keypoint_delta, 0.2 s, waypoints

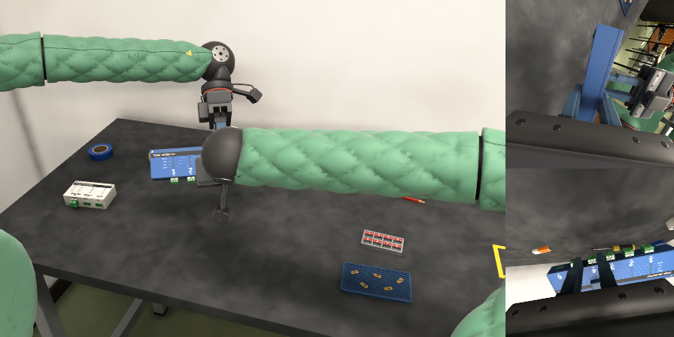R -59 502 719, -9 70 70, -99 0 -13, 24. L -67 483 786, 9 71 -70, 9 -71 -70, 28. Camera 627, -1 55 83, 100 1 0

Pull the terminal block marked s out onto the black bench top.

R497516520500501500500501500 L500499500499520520504481481
